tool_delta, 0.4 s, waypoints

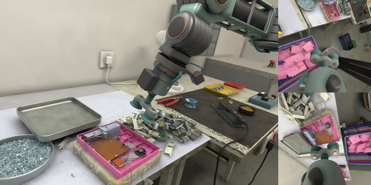R 30 187 388, -36 93 3, 57 24 -79, 40. L -67 49 -33, 20 83 53, 96 -26 5, 40. Camera 338, 4 34 94, 99 -13 0

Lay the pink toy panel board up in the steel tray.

R461491559500515480500 L500500500500500500500
